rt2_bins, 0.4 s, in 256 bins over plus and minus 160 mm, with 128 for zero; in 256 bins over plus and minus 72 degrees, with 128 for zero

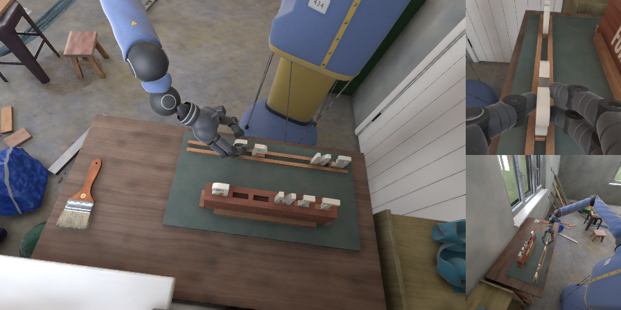R 641 -77 83, -27 76 -60, 94 34 0, 9, tips 0 -17 176, 15 14 177, -15 14 178. Base. Camera 1011 18 736, -44 -14 -89, -45 89 8

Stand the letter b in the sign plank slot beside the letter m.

0 148 144 187 128 128 128 255 128 128 128 128 128 128 128 128 128 128 128 128
